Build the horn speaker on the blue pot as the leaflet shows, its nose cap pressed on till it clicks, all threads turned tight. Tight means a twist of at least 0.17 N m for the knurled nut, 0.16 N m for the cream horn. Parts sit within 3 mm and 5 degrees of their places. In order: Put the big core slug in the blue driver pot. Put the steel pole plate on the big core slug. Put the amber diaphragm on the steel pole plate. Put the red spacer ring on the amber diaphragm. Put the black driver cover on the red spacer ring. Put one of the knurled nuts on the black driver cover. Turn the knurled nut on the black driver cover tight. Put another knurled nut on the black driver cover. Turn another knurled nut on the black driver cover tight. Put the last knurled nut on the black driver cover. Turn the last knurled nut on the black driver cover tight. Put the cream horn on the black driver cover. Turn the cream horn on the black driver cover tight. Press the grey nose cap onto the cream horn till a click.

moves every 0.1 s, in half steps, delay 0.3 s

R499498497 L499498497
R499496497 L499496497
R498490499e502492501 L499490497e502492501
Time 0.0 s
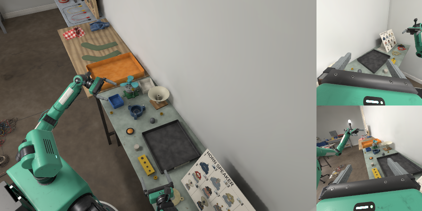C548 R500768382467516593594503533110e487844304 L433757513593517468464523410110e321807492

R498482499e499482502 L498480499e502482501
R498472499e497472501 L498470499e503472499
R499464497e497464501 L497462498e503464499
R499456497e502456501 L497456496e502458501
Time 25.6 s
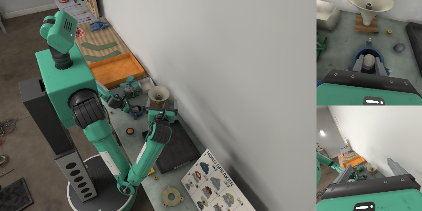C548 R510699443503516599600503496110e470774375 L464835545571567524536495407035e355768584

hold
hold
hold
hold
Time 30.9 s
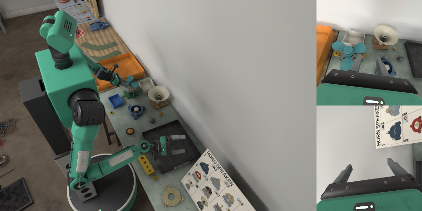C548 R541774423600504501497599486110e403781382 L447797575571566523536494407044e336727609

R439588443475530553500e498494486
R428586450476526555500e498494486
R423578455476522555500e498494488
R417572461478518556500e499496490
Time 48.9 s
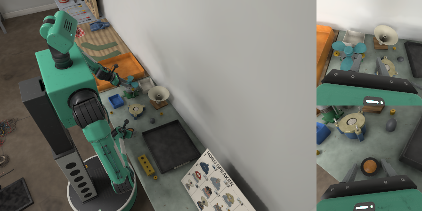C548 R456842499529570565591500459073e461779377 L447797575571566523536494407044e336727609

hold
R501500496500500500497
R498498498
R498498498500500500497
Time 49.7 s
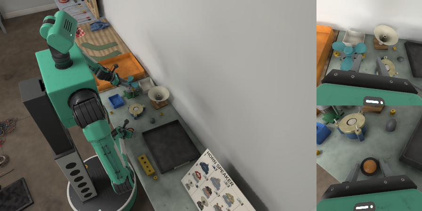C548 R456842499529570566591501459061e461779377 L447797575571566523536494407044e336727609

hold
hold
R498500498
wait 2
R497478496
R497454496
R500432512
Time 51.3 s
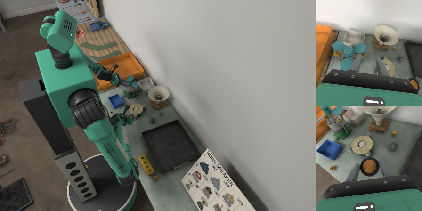C548 R458820518529570565591501459059e467782395 L447797575571566523536494407044e336727609

R505516535
R502508514
R500502502
hold
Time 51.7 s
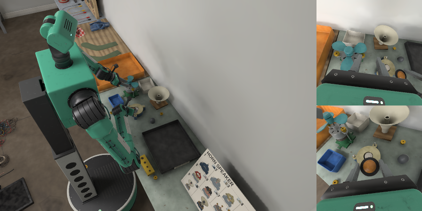C548 R460822533529570565591500459059e467784408 L447797575571566523536494407044e336727609

hold
hold
hold
hold
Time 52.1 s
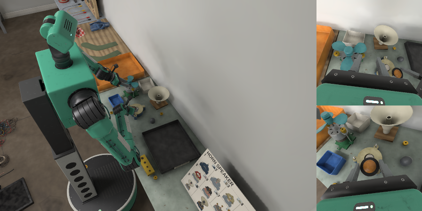C548 R460822534529570565591501459059e467784409 L447797575571566523536494407044e336727609

R506504513503500506500
R512512530505500511500
R520518545508500515500
R520520549508500517500
R514524534506500513500e503500525
R506524513503500506500e494502511
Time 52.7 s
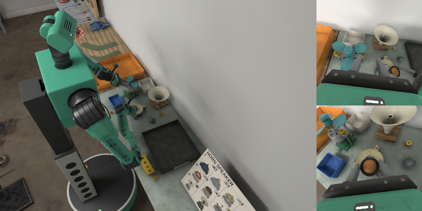C548 R462825540524570568591508459059e468783412 L447797575571566523536494407044e336727609

R500520498e494502501
R501510496e498500502
hold
R503504496
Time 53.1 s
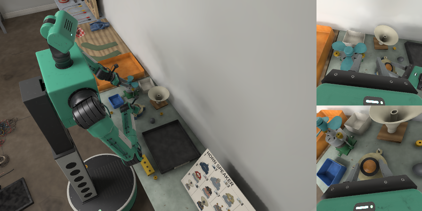C548 R465830545520569569590515459059e468783416 L447797575571566523536494407044e335727609

hold
R505504495
R503506496497500494500
R501506496494500485500
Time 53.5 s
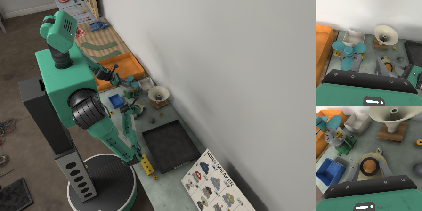C548 R465830545520569570590515459059e468783415 L447797575571566523536494407044e336727609

R499506496490500483500
R498506498490500483500
R498504498
R496504497
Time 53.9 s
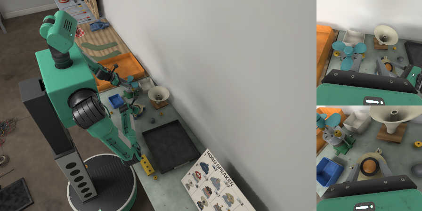C548 R465831545526570567591505459059e467784417 L447797575571566523536494407044e336727609

hold
R497504496
hold
hold
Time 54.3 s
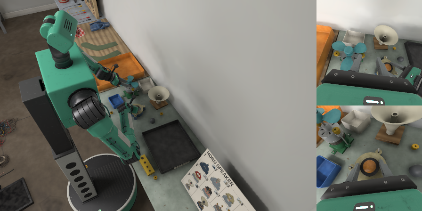C548 R465831545529570566591501459059e466784418 L447797575571566523536494407044e336727609

hold
R497500496501500496500
R497496496503500490500
R497492496506500487500
R497490496508500485500
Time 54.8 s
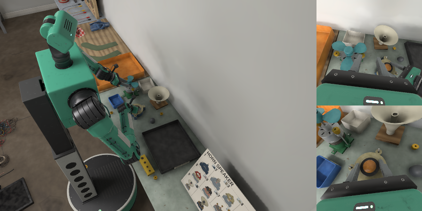C548 R465832545529569566591501459059e466784418 L447797575571566523536494407044e336727609

R499490496506498487500
R501492496503498490500
R500498498
R498504498
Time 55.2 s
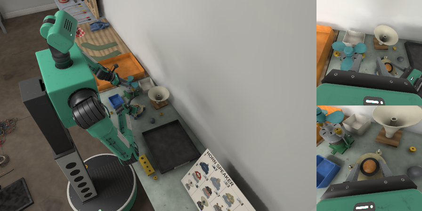C548 R464831545535564569591494459059e463785417 L447797575571566523536494407044e335727609

R498504500
R496502499
R494500499
R494500499502500500500
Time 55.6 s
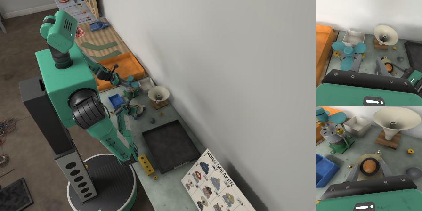C548 R464831544537562569591491460059e463785417 L447797575571566523536494407044e336727609

R494502497505500507500
R497502496506500515500
R499502496508500517500
R500502498508500517500
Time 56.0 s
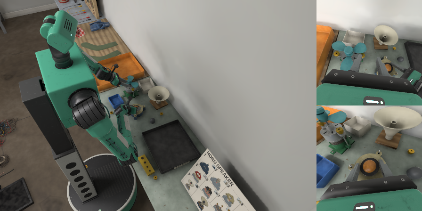C548 R464831545537561570591492460059e462785416 L447797575571566523536494407044e336727609

R501504496
R501506496
R501508496500500502500
hold
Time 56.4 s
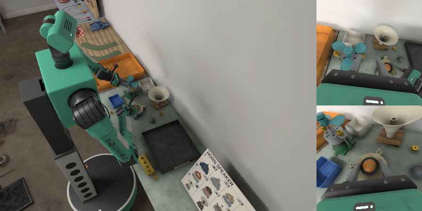C548 R464831545530561573591504459059e464785414 L447797575571566523536494407044e336727609

hold
hold
hold
R501504496501500504500
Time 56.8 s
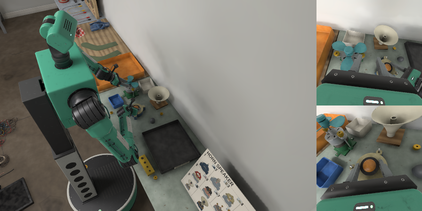C548 R464831545529561574591505460058e464785414 L447797575571566523536494407044e336727609

R501500496505500509500
R501496494506500513500
R499494494508502515500
R499494494508502513500
R499494496507500509500
R499500496
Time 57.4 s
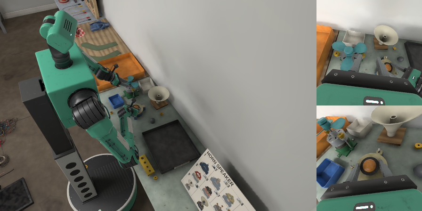C548 R464831544525560576591513460058e465785412 L447797575571566523536494407044e336727609

R500504498
R501506496
R503506496
R504508497
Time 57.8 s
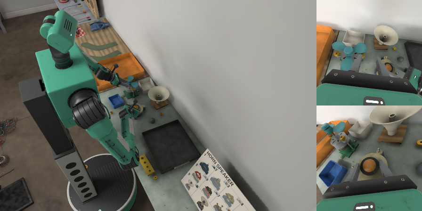C548 R464830544522558578590519460058e465784411 L447797575571566523536494407044e335727609

R505508495498500500500
R505508495495500493500e492504503
R504510497492502487500e487506508
R503510496492502485500e488506511
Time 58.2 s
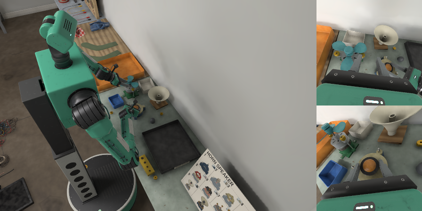C548 R464830544523558579590518461058e465784410 L447797575571566523536494407044e336727609

R503508496492502485500e490504513
R500508498
R500508498496500497500
hold
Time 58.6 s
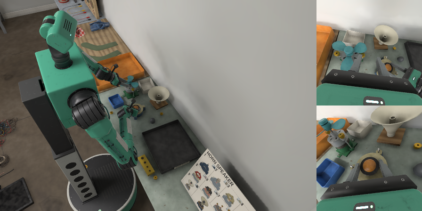C548 R464831544529558576591507460058e462786412 L447797575571566523536494407044e336727609

hold
hold
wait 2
R500504498497500496500
R500502498495500489500
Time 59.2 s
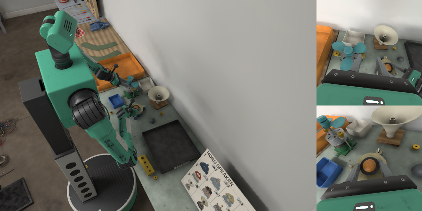C548 R464831544530559575591505460058e462786413 L447797575571566523536494407044e336727609

R502498498494500485500
R502494498492500485500
R502492498494500487500
R500492498495500491500
R498498498
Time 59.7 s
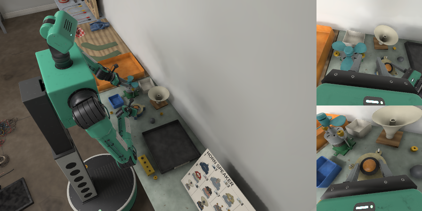C548 R464831544535559573591495460059e461786414 L447797575571566523536494407044e336727609

R498502498
R498504498
R496502499
R496502499
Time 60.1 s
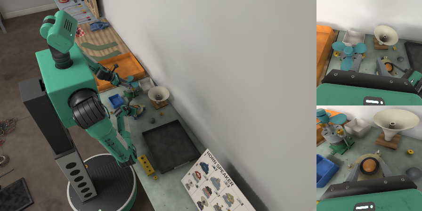C548 R464831544537559571591491460058e461786415 L447797575571566523536494407044e336727609

R494502499
R496504497503500506500
R498506498506500513500
R501506496508500517500
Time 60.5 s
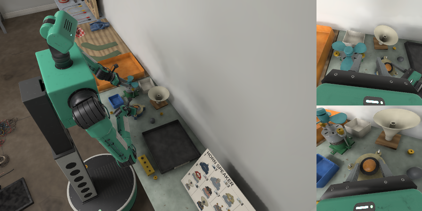C548 R464831544537559572591491460058e461786415 L447797575571566523536494407044e336727609

R501504496508500517500
R503504496
R503506496501500506500
R503508496
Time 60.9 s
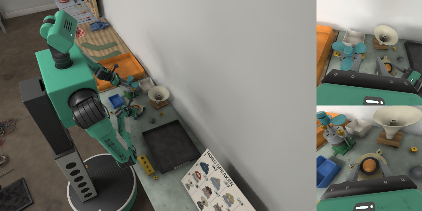C548 R464832544532559574591501460059e462786413 L447797575571566523536494407044e336727609

R503510496
hold
hold
hold
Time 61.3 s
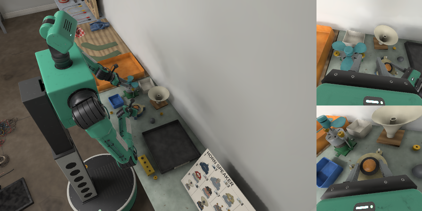C548 R464831544530558575591505460058e462786413 L447797575571566523536494407044e336727609

R503506496501500506500
R503504496502500512500
R503500496504500517500
R502498498506500517500
R502496498506502515500
R500498498505502511500
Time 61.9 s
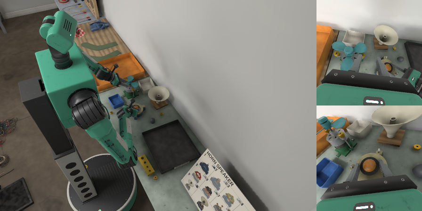C548 R464831544527558576591509460058e463785412 L447797575571566523536494407044e336727609

R500504498501500506500
R500508498
hold
R502510498
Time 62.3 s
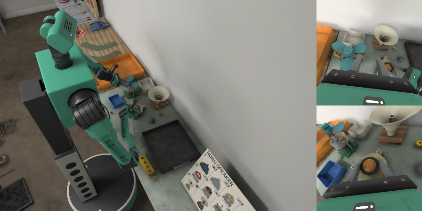C548 R464830544523558578590518460058e464785411 L447797575571566523536494407044e336727609

R504510497
R506510497
R506512497497500496500
R504514497493500489500
R504514499490500485500
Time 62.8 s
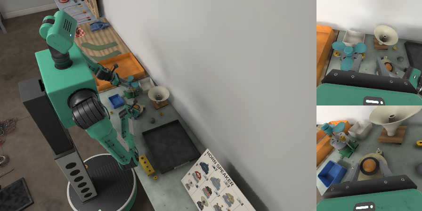C548 R464830544523558578590518460058e465785411 L447797575571566523536494407044e336727609

R504512499490500485500
R502512498e487504508
R502510498498500498500e487504504
R502510498e496502503
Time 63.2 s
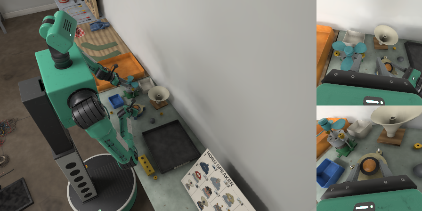C548 R464831544529559575591506460058e463785413 L447797575571566523536494407044e336727609

Re502500502
R502510498
hold
hold
R502508498496500497500
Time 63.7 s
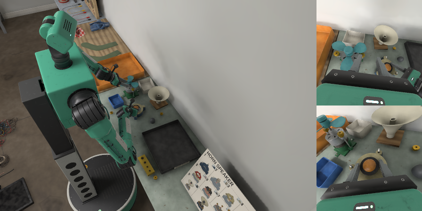C548 R464831544531558575591504460058e461786413 L447797575571566523536494407044e336727609

R503504496495500493500
R503498496493500489500
R503492496494500487500
R501490496496502487500
R498492498497500492500
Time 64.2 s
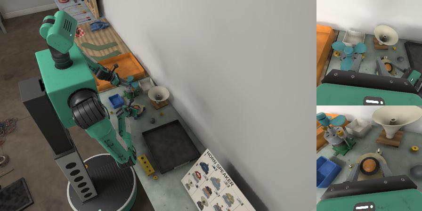C548 R464832544533559573592498460058e461786414 L447797575571566523536494407044e336727609

R498500498
R500504498
R498506498
R496502499
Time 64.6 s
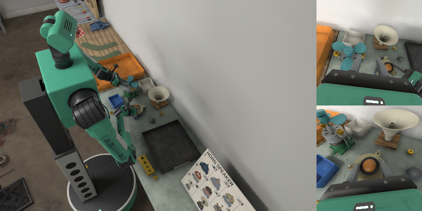C548 R465831544537559572591491460058e461786415 L447797575571566523536494407044e336727609

R494502499
R494504499
R496506499501500506500
R498506498504500515500
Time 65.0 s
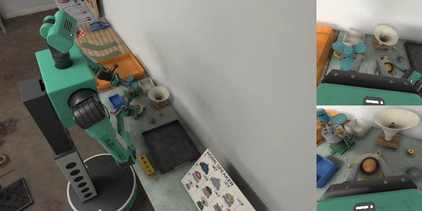C548 R464831544537559572591491460058e460786415 L447797575571566523536494407044e336727609

R500506498508500517500
R501506496508500517500
R503506496
R503508494
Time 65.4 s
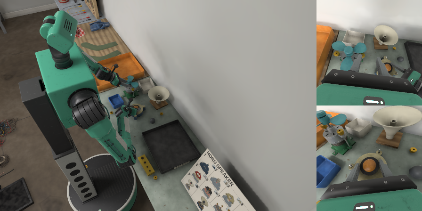C548 R464832544533559574591500460059e461786414 L447797575571566523536494407044e336727609

R503510496
hold
hold
hold
